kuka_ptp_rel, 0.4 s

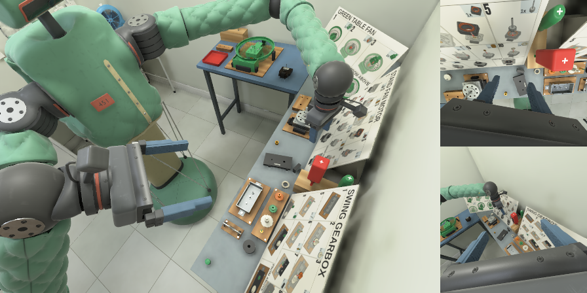R joints 59 34 -27 123 -100 79 6, 695 -62 524, 38 79 -48, 90 -43 0, 110. L joints 86 60 -85 107 -94 88 38, 766 349 233, 6 -2 -100, -15 -99 1, 58. Torso joints 705. Camera 880 -113 824, -49 32 -81, 73 65 -18

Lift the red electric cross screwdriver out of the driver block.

R: PTP_REL {A1 0.07, A2 -0.12, A3 0.02, A4 0.08, A5 -0.09, A6 0.14, A7 0.13}
L: PTP_REL {A1 3.06, A2 -8.71, A3 0.09, A4 -6.04, A5 2.95, A6 4.86, A7 15.15}
